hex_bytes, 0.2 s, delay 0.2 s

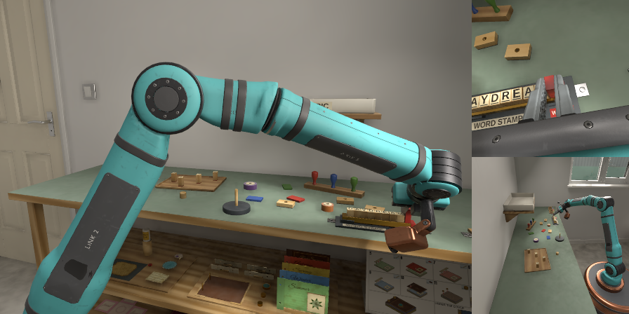R 462 300 755, 24 63 74, 95 0 -31, 12. Base. Camera 1163, 0 20 98, 100 1 0

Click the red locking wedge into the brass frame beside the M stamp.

7F67F9800800800800FFF800800800
